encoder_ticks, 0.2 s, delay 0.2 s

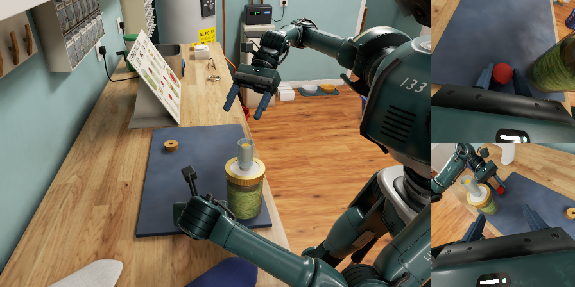R joints 92 71 -81 134 -94 49 16, 417 -131 210, 47 60 -65, 78 -62 -1, 80. L joints 42 18 -29 79 -103 85 -59, 531 44 37, 1 -76 -65, -100 -1 0, 42. Torso joints 431. Base. Camera 510 609 578, -3 -85 -53, -100 5 -2
3099,2852,1123,3574,980,2603,2235,80,2528,2249,1718,2949,881,3013,1382,42,431,0,0,2048

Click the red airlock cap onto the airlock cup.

3101,2851,1125,3573,982,2605,2236,80,2599,2231,1736,3033,854,3054,1562,36,429,0,0,2048
